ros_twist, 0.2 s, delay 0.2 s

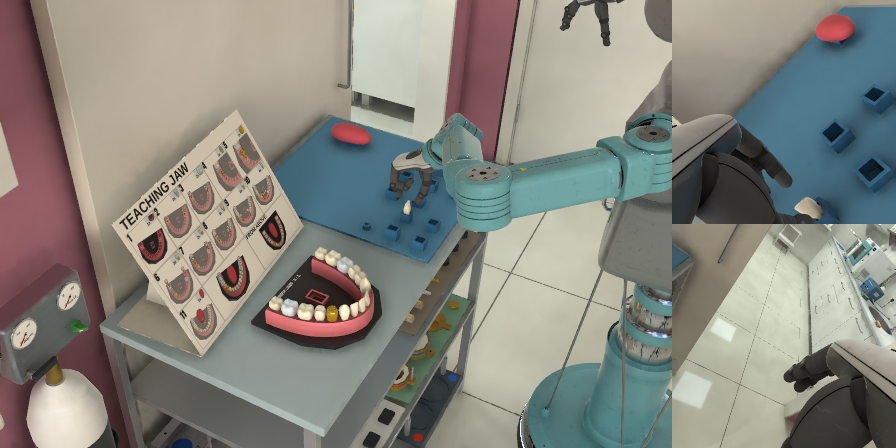R 400 -330 272, 0 0 -100, 98 -20 0, 96, tips 15 -12 123, 21 106 124, 4 106 125. L 523 252 79, 0 0 -100, -99 -11 0, 17, tips 15 -24 124, 15 -70 125, 7 -43 74. Base. Camera -174 1494 1133, 45 -63 -63, -81 -59 1

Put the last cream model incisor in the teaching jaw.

right_twist: {linear: {x: 0.000, y: 0.000, z: 0.000}, angular: {x: 0.00, y: 0.00, z: 0.00}}
right_gripper: {position: 0.096}
right_thumb: {thumb_x: 0.000, thumb_y: 0.000, thumb_z: 0.000}
right_index: {index_x: 0.000, index_y: 0.000, index_z: 0.000}
right_middle: {middle_x: 0.000, middle_y: 0.000, middle_z: 0.000}
left_twist: {linear: {x: 0.014, y: 0.004, z: -0.063}, angular: {x: 0.00, y: 0.00, z: 0.05}}
left_gripper: {position: 0.010}
left_thumb: {thumb_x: 0.000, thumb_y: -0.010, thumb_z: 0.000}
left_index: {index_x: 0.000, index_y: 0.010, index_z: 0.000}
left_middle: {middle_x: 0.000, middle_y: 0.000, middle_z: 0.000}
cmd_vel: {linear: {x: 0.000, y: 0.000}, angular: {z: 0.00}}
